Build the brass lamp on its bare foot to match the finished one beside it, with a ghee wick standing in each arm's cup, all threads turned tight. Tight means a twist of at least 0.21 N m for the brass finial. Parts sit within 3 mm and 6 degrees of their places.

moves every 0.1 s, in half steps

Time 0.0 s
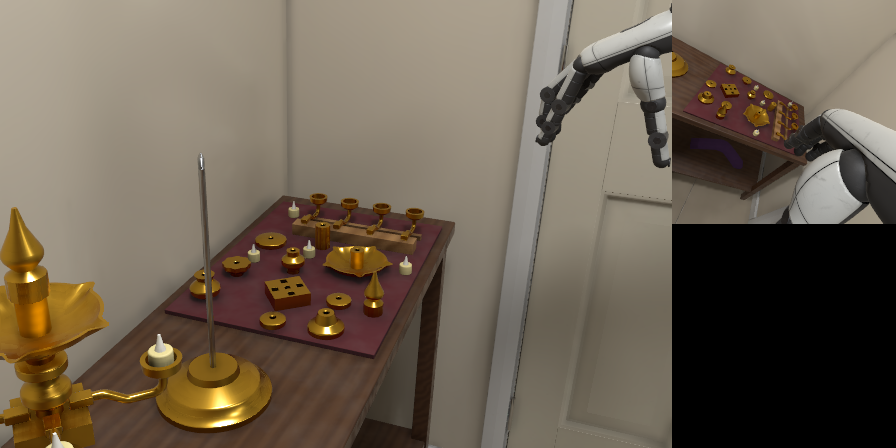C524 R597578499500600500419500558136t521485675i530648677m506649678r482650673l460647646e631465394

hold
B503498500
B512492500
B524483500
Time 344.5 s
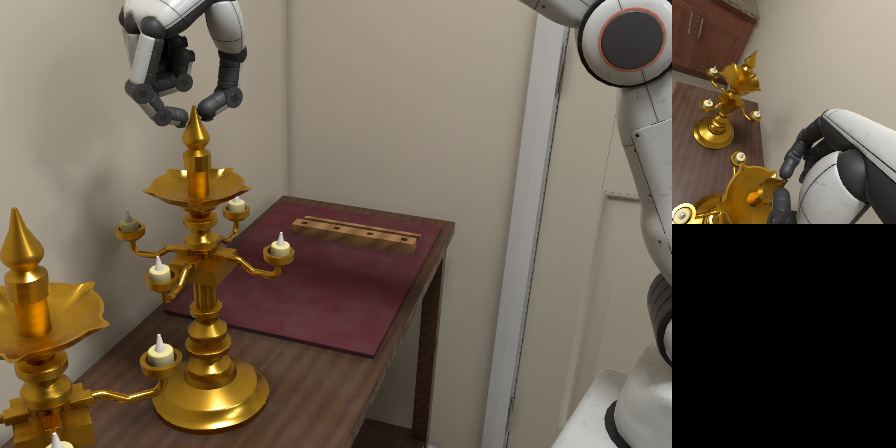C524 R463557446500600500421500438005t522546655i529582657m510563599r486558588l470558580e579530447

Rt488506500i510494500
Rt494507499i505494499
Rt501507499i499493498
Rt507509498i495491497
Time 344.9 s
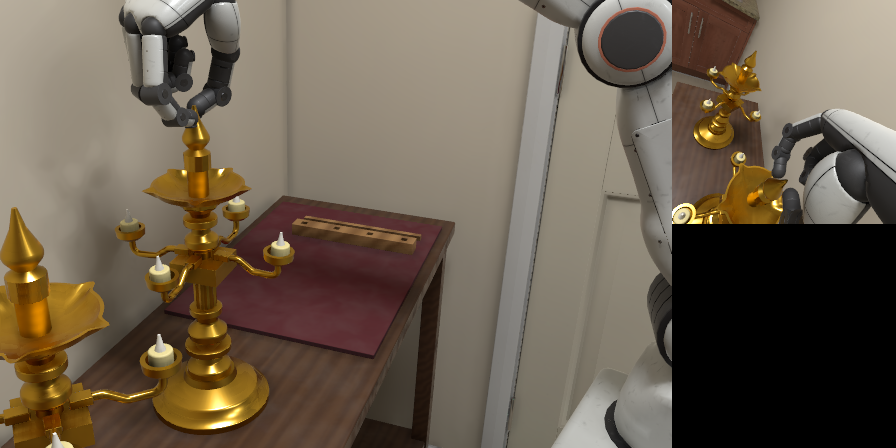C524 R463557446500600500421500438000t512553655i537575657m510563599r486558588l470558580e579530447

Rt507508498i494491497
R503500501t507505499i495493497
Rt508504498
Rt509505497i496494495
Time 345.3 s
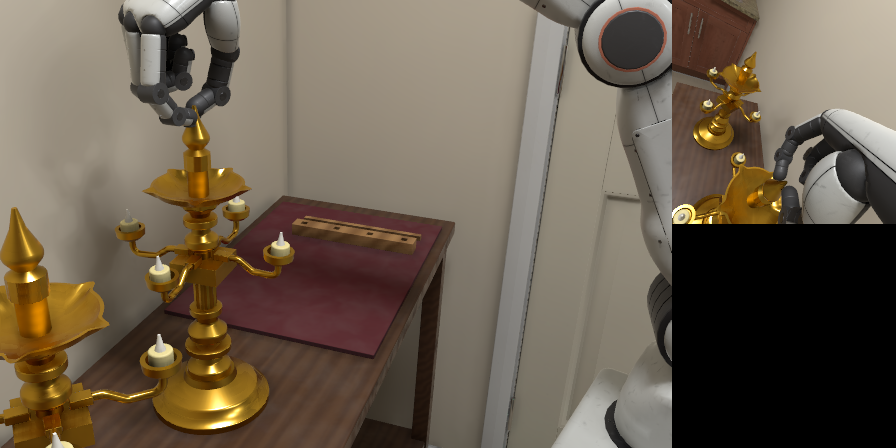C524 R463556446500600501421500438000t514554656i534575658m510563599r486558588l470558580e579530447

R504502503t509505496i495494495
Rt510505496
Rt511506496i496494495
Rt510507496i497493496
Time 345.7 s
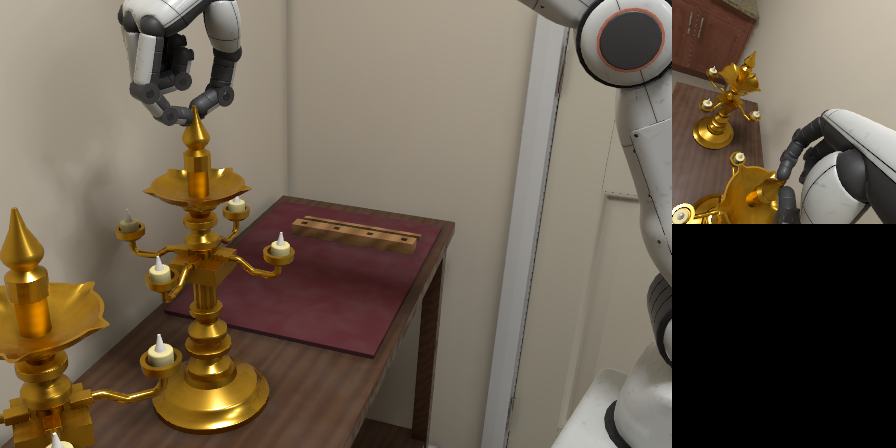C524 R463556446500600501421500438000t519551655i529577657m510563599r486558588l470558580e578530447

Rt509508496i498493496
hold
Rt503497500i499503500
Rt502495500i499505500
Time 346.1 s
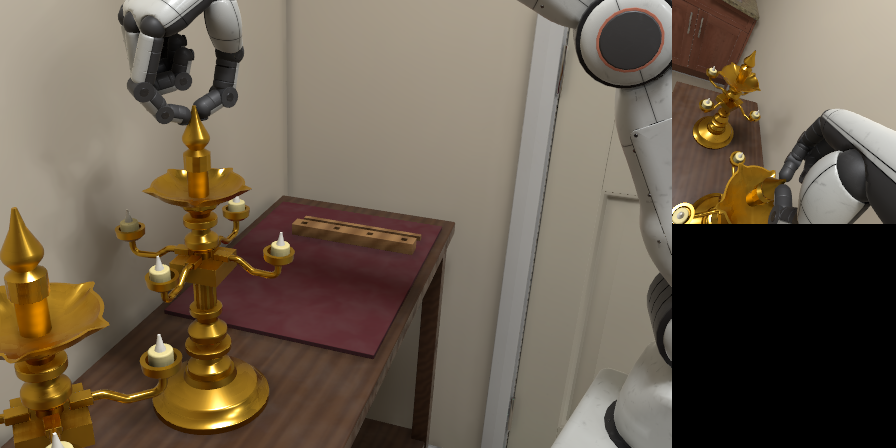C524 R463556446500600501421500438000t524551655i526578657m510563599r486558588l470558580e578530447

Rt500495500i500505500
Rt495497500i505503500
Rt490502500i510498500
Rt487505500i511495500
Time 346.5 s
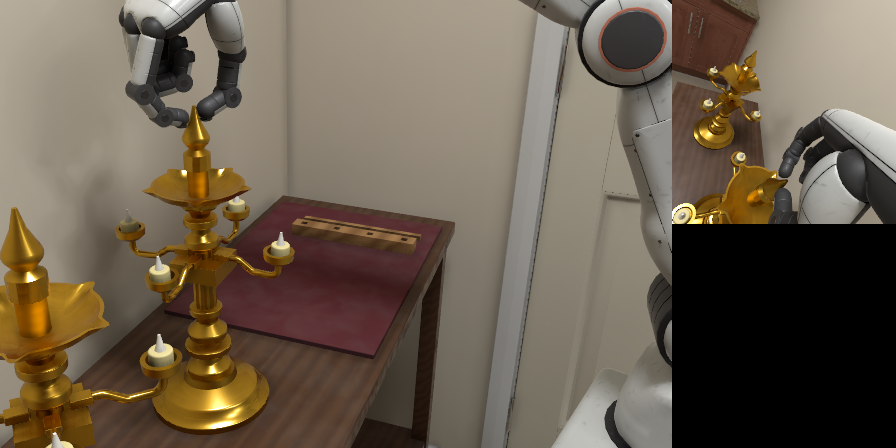C524 R463557446500600500421500438005t520546655i531582657m510563599r486558588l470558580e579530447

Rt491506500i507494500
Rt498507499i501493499
Rt505508498i496492497
Rt507509498i494491497
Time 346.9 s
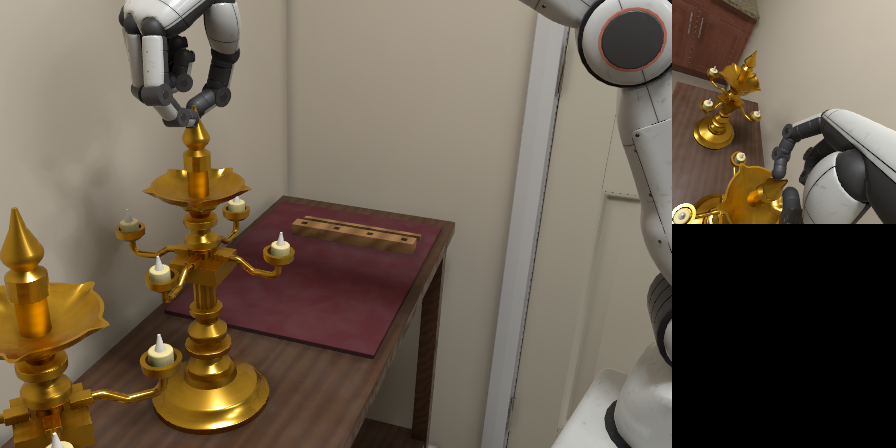C524 R463557446500600500421500438000t513555654i537575657m510563599r486558588l470558580e579530447

Rt507505499i495493497
hold
Rt509505497i496494495
Rt509505497i495494495
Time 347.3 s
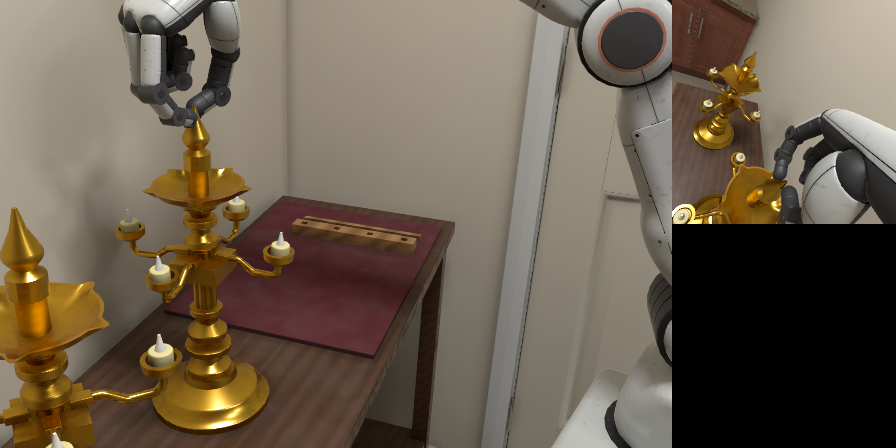C524 R463556446500600501421500438000t514554655i535575658m510563599r486558588l470558580e579530447

Rt510505497i495494495
Rt510505496i495494495
Rt510506496i496493496
Rt510507496
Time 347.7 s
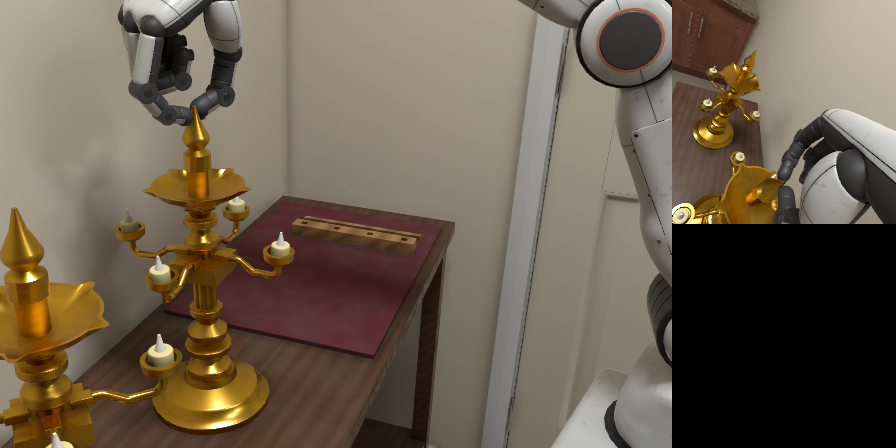C524 R463556446500600501421500438000t519551655i528577657m510563599r486558588l470558580e578530447

Ri499493497
Rt504498500i499502500
Rt503495500i500505500
Rt502494500
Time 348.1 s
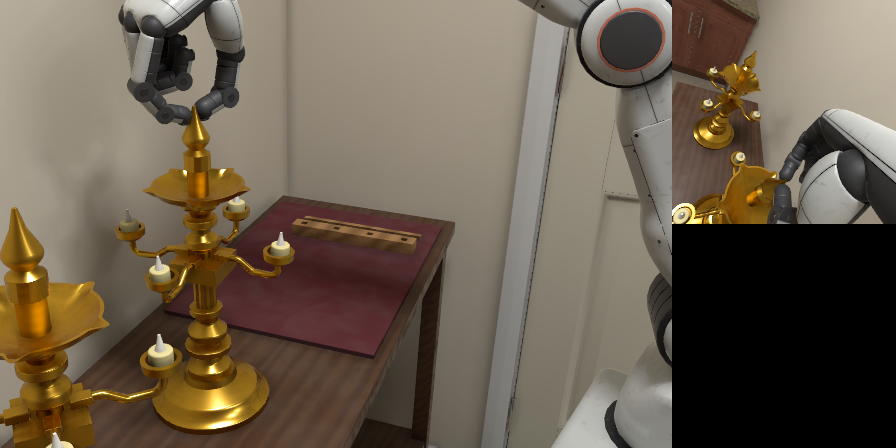C524 R463557446500600501421500438000t525549655i526579657m510563599r486558588l470558580e578530447

Rt497496500i503504500
Rt491500500i507500500
Rt487505500i510496500
Rt489506500i509494500
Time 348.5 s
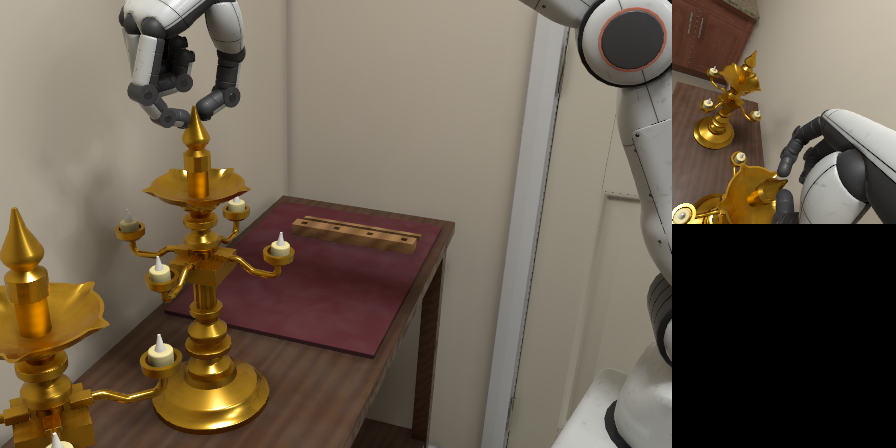C524 R463557446500600500421500438004t517547655i533581657m510563599r486558588l470558580e579530447

Rt495507499i504494499
Rt502508499i498493498
Rt507509498i495491497
Rt508506499i495493497
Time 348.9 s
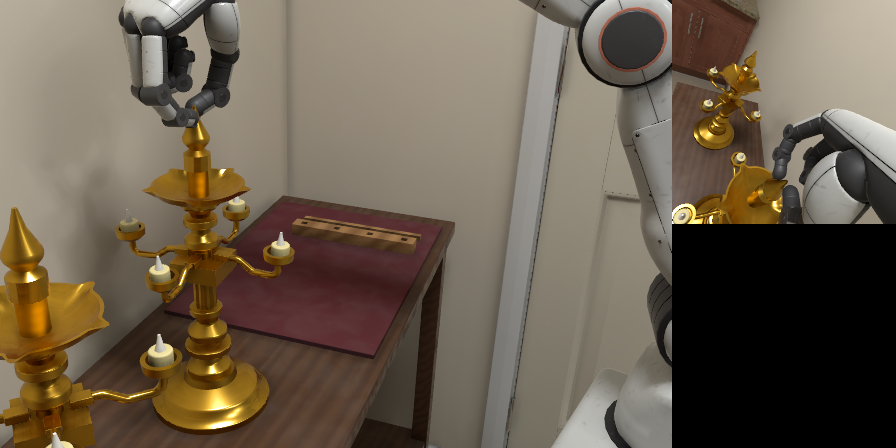C524 R463557446500600500421500438000t513555654i536575657m510563599r486558588l470558580e579530447

hold
Rt507504498
Rt507504498i496494496
R505502502t508504498
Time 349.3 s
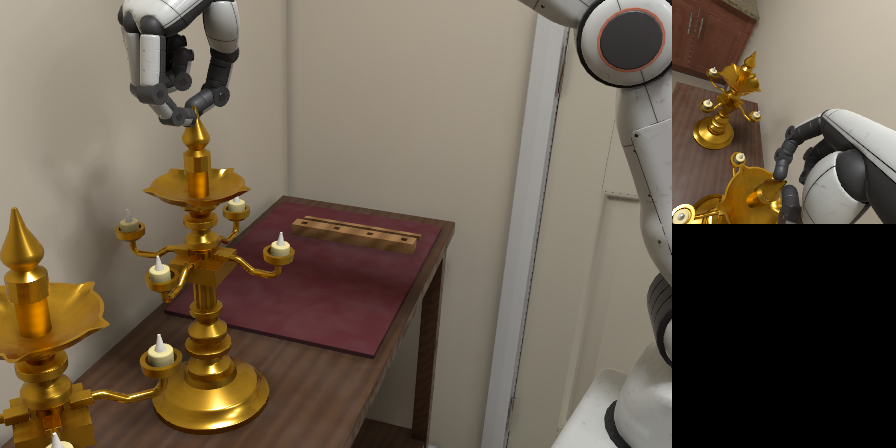C524 R463556446500600500421500438000t514555655i534575657m510563599r486558588l470558580e578530447

Rt509504497i496494496
hold
Rt510504497i497494496
hold
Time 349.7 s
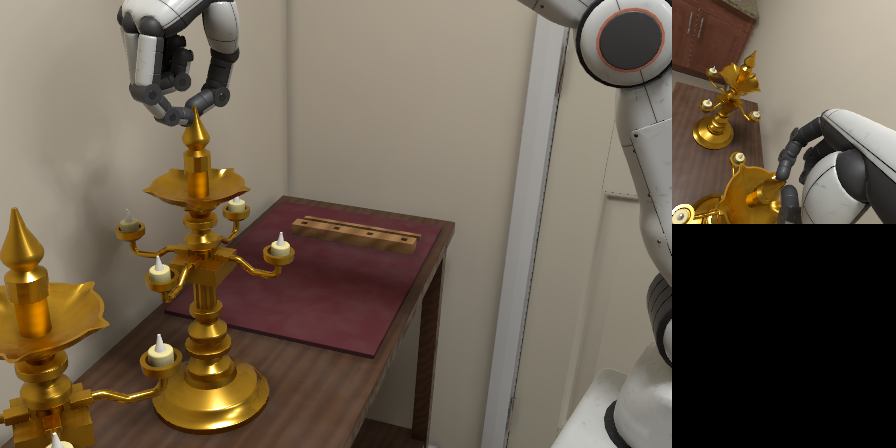C524 R462557446500600501421500438000t515555654i531576657m510563599r486558588l470558580e578530447

Rt505497500i499501500
Rt504494500i501503500
Rt502492501i501505500
Ri502503500
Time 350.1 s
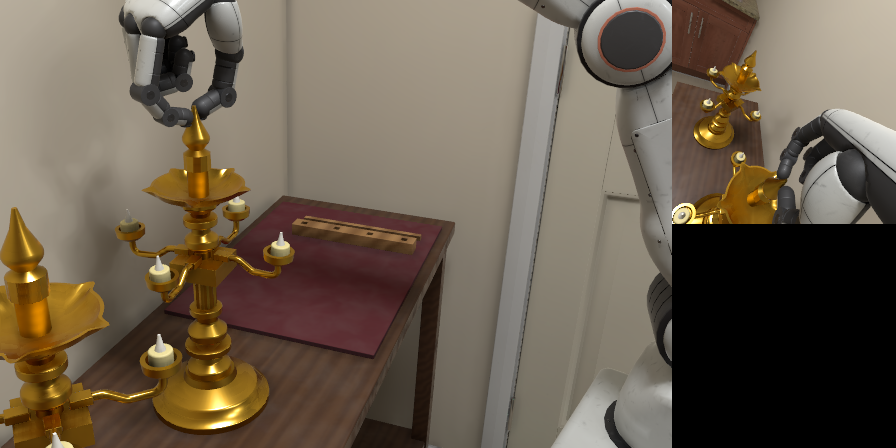C524 R463557446500600500421500438000t519549654i531579657m510563599r486558588l470558580e579530447

R502496499t496499500i504501500
Rt494503500i506497500
Rt493505500i506496500
Rt496505500i503496500
